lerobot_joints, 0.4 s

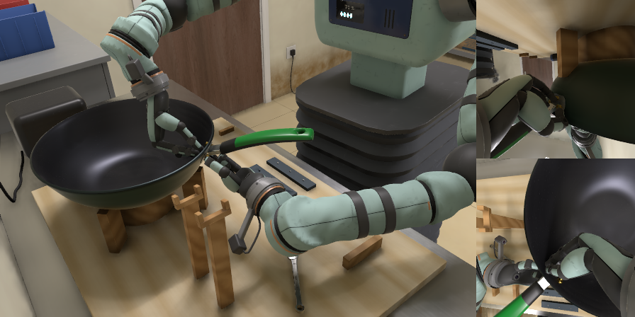R joints 70 40 -56 81 123 -92 128, 508 -32 1018, -42 78 -46, 44 -27 -86, 0, tips 12 34 104, 18 41 105, 3 39 105. L joints 38 22 -34 70 158 -76 151, 497 -19 1007, 35 -77 54, 63 62 47, 6, tips 14 -26 90, 15 -52 91, 5 -37 60. Torso joints 302. Base. Camera 832 484 1397, -52 -65 -56, -75 66 -7
{"right_j1.pos": 70.2, "right_j2.pos": 40.2, "right_j3.pos": -56.2, "right_j4.pos": 80.8, "right_j5.pos": 122.9, "right_j6.pos": -91.7, "right_j7.pos": 128.3, "right_grip.pos": 0, "right_thumb_x.pos": 12.1, "right_thumb_y.pos": 34.5, "right_thumb_z.pos": 104.4, "right_index_x.pos": 17.9, "right_index_y.pos": 40.9, "right_index_z.pos": 105.0, "right_middle_x.pos": 3.4, "right_middle_y.pos": 39.4, "right_middle_z.pos": 104.6, "left_j1.pos": 38.0, "left_j2.pos": 21.8, "left_j3.pos": -33.6, "left_j4.pos": 70.5, "left_j5.pos": 157.9, "left_j6.pos": -76.3, "left_j7.pos": 150.8, "left_grip.pos": 7, "left_thumb_x.pos": 14.5, "left_thumb_y.pos": -25.8, "left_thumb_z.pos": 90.4, "left_index_x.pos": 15.0, "left_index_y.pos": -51.7, "left_index_z.pos": 90.6, "left_middle_x.pos": 5.4, "left_middle_y.pos": -36.7, "left_middle_z.pos": 59.6, "t1.pos": 301.9, "forward.pos": 0.0, "left.pos": 0.0, "turn_left.pos": 0.0}

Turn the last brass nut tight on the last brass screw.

{"right_j1.pos": 70.1, "right_j2.pos": 40.2, "right_j3.pos": -56.3, "right_j4.pos": 81.0, "right_j5.pos": 122.7, "right_j6.pos": -91.6, "right_j7.pos": 128.4, "right_grip.pos": 0, "right_thumb_x.pos": 13.5, "right_thumb_y.pos": 40.2, "right_thumb_z.pos": 102.6, "right_index_x.pos": 17.4, "right_index_y.pos": 37.4, "right_index_z.pos": 103.9, "right_middle_x.pos": 3.5, "right_middle_y.pos": 38.9, "right_middle_z.pos": 104.5, "left_j1.pos": 38.1, "left_j2.pos": 21.7, "left_j3.pos": -33.6, "left_j4.pos": 70.5, "left_j5.pos": 158.0, "left_j6.pos": -76.4, "left_j7.pos": 150.8, "left_grip.pos": 4, "left_thumb_x.pos": 14.5, "left_thumb_y.pos": -29.9, "left_thumb_z.pos": 90.6, "left_index_x.pos": 14.9, "left_index_y.pos": -50.1, "left_index_z.pos": 91.8, "left_middle_x.pos": 5.4, "left_middle_y.pos": -36.7, "left_middle_z.pos": 62.9, "t1.pos": 301.9, "forward.pos": 0.0, "left.pos": 0.0, "turn_left.pos": 0.0}
